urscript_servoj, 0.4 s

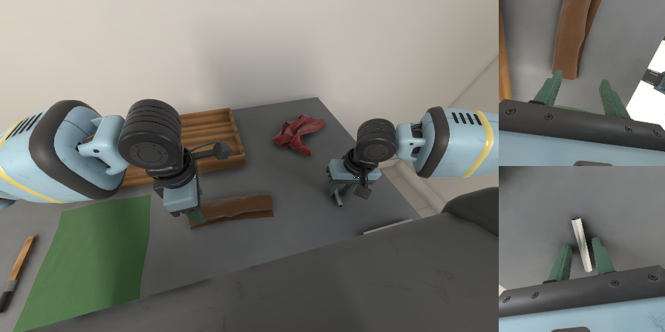R joints 111 73 -110 124 78 -73 -112, 374 -346 14, 1 1 -100, 27 96 1, 33. L joints 102 24 -80 119 85 -95 2, 372 44 122, 0 -7 -100, -100 2 0, 59. Torso joints 451. Base. Head -14 52. Camera 160 -19 499, 60 -15 -78, -25 -97 0
servoj([1.9313, 1.2743, -1.9181, 2.1649, 1.3626, -1.2715, -1.9493]) # right
rq_move(179) # right
servoj([1.7806, 0.4268, -1.4001, 2.0762, 1.4910, -1.6635, 0.0420]) # left
rq_move(117) # left
set_torso([0.451])
set_base([0.000, 0.000, 0.0000])
set_head([-0.2504, 0.9006])

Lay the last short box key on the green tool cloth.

rq_move(198) # right
set_base([0.000, 0.000, -0.0001])
